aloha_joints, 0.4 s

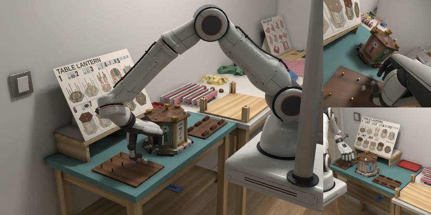R joints -37 38 97 -54 93 123, 510 194 36, -1 -5 -100, -18 -98 5, 16, tips 25 40 155, 24 93 157, 9 62 105, -14 57 94, -30 56 85. Torso joints 530. Base. Camera -338 1160 720, 58 -73 -35, -79 -61 -3
[-0.643, 0.671, 1.685, -0.948, 1.630, 2.144, 0.11, 0.025, 0.040, 0.155, 0.024, 0.093, 0.157, 0.009, 0.062, 0.105, -0.014, 0.057, 0.094, -0.030, 0.056, 0.085, 0.530, 0.000, 0.000, 0.000]

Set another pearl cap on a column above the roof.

[-0.642, 0.684, 1.686, -0.944, 1.613, 2.156, 0.11, 0.025, 0.040, 0.155, 0.024, 0.093, 0.157, 0.009, 0.062, 0.106, -0.014, 0.057, 0.094, -0.030, 0.056, 0.084, 0.530, 0.000, 0.000, 0.000]
